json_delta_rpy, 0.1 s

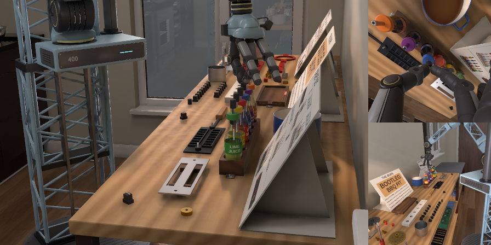R 750 225 211, 6 -1 -100, 99 -12 6, 0, tips 0 -11 174, 30 119 162, 0 11 177, -30 117 163. Base. Camera 1930 -724 546, -81 51 -30, 54 84 -3

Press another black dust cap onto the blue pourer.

{"arm": {"position": {"x": -7.8, "y": -0.7, "z": 8.2}, "rotation": {"roll": 0.0, "pitch": 0.0, "yaw": 0.3}, "grip": 0.10, "thumb": {"thumb_x": 0.0, "thumb_y": -5.9, "thumb_z": 0.3}, "index": {"index_x": 0.0, "index_y": 1.0, "index_z": -1.0}, "middle": {"middle_x": 0.0, "middle_y": 5.9, "middle_z": 0.2}, "ring": {"ring_x": 0.0, "ring_y": 3.3, "ring_z": -2.6}}}
